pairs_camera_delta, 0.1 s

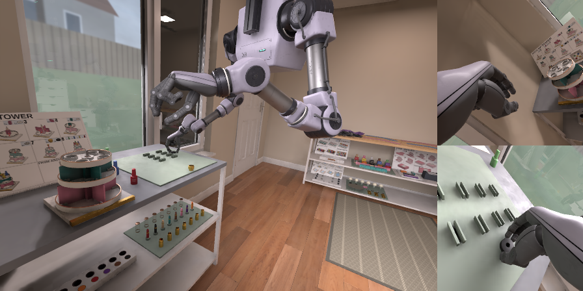R -292 33 1297, -7 97 24, -100 -8 3, 31, tips 15 21 125, 22 67 125, 5 67 125, -11 40 66, -27 37 59. L -128 -70 470, -60 80 2, 79 60 11, 15, tips 15 -32 124, 22 -62 125, 5 -62 125, -11 -40 66, -27 -38 60. Base. Camera 390, 8 -97 -24

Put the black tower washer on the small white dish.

R: position x=+0 y=+1 z=+1 rotation rx=+0.1 ry=+0.0 rz=+0.2 grip=-18 thumb thumb_x=+0 thumb_y=+7 thumb_z=-1 index index_x=+0 index_y=-4 index_z=+0 middle middle_x=+0 middle_y=-4 middle_z=+0 ring ring_x=+0 ring_y=+0 ring_z=+0 little little_x=+0 little_y=+0 little_z=+0 | L: position x=+0 y=+0 z=+0 grip=+1 thumb thumb_x=+0 thumb_y=+0 thumb_z=-1 index index_x=+0 index_y=+0 index_z=+0 middle middle_x=+0 middle_y=+0 middle_z=+0 ring ring_x=+0 ring_y=+0 ring_z=+0 little little_x=+0 little_y=+0 little_z=+0 | base forward=+0 left=+0 turn_left=+0.0
